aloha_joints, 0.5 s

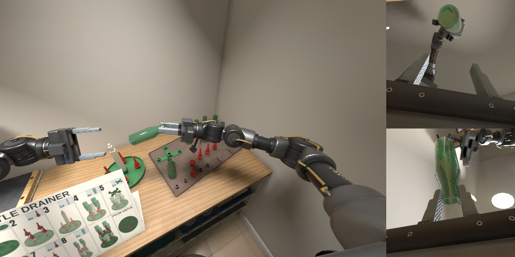R joints 62 31 -75 102 -3 17 79, 546 46 380, 11 98 15, -98 8 19, 30. L joints 101 70 -124 106 16 51 21, 491 256 386, 6 -100 -5, 49 -1 87, 76. Torso joints 857. Base. Head -9 40. Camera 134 -13 712, 75 -12 -65, -15 -99 0
[1.754, 1.218, -2.161, 1.852, 0.278, 0.894, 0.365, 0.69, 1.088, 0.549, -1.310, 1.776, -0.048, 0.305, 1.387, 0.27, 0.857, 0.000, 0.000, 0.000, -0.152, 0.702]

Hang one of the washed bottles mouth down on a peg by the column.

[1.682, 1.214, -2.145, 1.808, 0.364, 1.000, 0.348, 0.69, 0.849, 0.390, -1.302, 1.813, 0.219, 0.338, 1.237, 0.01, 0.857, 0.000, 0.000, 0.000, -0.153, 0.702]
